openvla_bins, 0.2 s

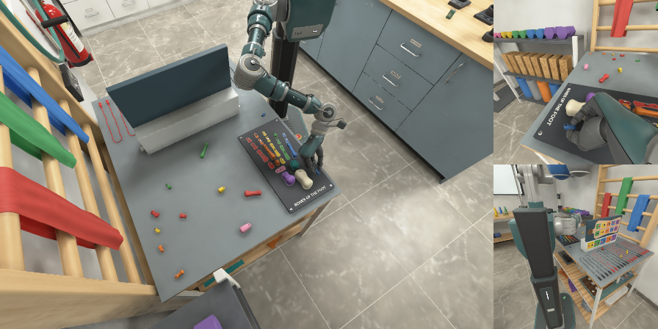R 274 20 950, 32 84 43, -86 45 -24, 2, tips 16 33 125, 16 57 126, 7 44 68, -10 42 60, -22 40 55. Base. Camera 1692, -2 -48 -88

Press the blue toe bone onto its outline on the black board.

128 133 137 130 127 134 0 128 128 128 128 128 128 128 128 128 128 128 128 128 128 128 128 128 128
